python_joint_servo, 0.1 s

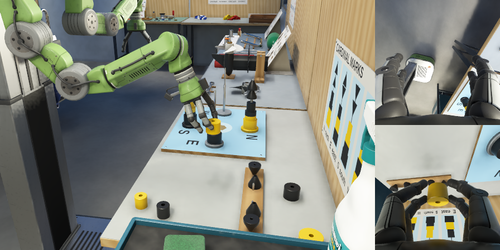R joints -10 5 24 86 137 111 69, 603 -140 185, 43 -5 -90, 13 99 0, 36, tips 18 -25 146, 18 26 147, -18 28 146, -18 -27 146. L joints 81 -12 80 46 117 152 -131, 146 622 257, 0 0 -100, 97 23 0, 126, tips 18 74 147, 18 -74 147, -18 -74 147, -18 74 147. Torso joints 804. Base. Camera 715 -1093 598, -16 90 -40, 98 17 -1
right.servo_j([-0.167, 0.093, 0.422, 1.498, 2.393, 1.931, 1.210])
right.gripper.move(0.036)
right.move_thumb(0.018, -0.025, 0.146)
right.move_index(0.018, 0.026, 0.147)
right.move_middle(-0.018, 0.028, 0.146)
right.move_ring(-0.018, -0.027, 0.146)
left.servo_j([1.422, -0.204, 1.392, 0.809, 2.038, 2.650, -2.294])
left.gripper.move(0.126)
left.move_thumb(0.018, 0.074, 0.147)
left.move_index(0.018, -0.074, 0.147)
left.move_middle(-0.018, -0.074, 0.147)
left.move_ring(-0.018, 0.074, 0.147)
torso.move(0.804)
base.move(0.000, 0.000, 0.000)

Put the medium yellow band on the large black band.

right.servo_j([-0.250, 0.110, 0.474, 1.497, 2.343, 2.029, 1.147])
right.move_thumb(0.018, -0.026, 0.146)
right.move_index(0.018, 0.026, 0.146)
right.move_middle(-0.018, 0.017, 0.144)
right.move_ring(-0.018, -0.017, 0.144)
